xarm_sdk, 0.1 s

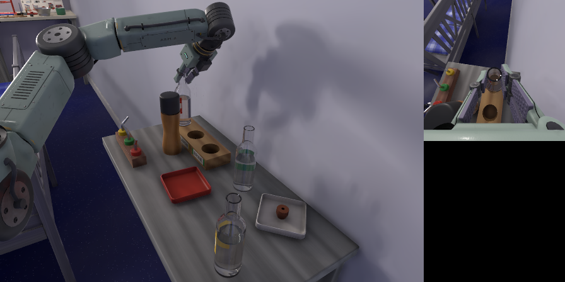R 807 206 1026, 7 67 -74, 99 -10 0, 26. Base. Camera 240 -468 1321, 62 59 -52, 70 -71 3
arm.set_servo_cartesian([806.8, 205.5, 1025.6, 179.9, -42.2, 84.1])
arm.set_gripper_position(184)
base.move(0.0, 0.0, 0.0)

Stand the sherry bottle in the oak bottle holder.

arm.set_servo_cartesian([806.8, 205.9, 1009.8, 179.9, -42.2, 84.1])
arm.set_gripper_position(9)
base.move(0.0, -0.1, 0.0)
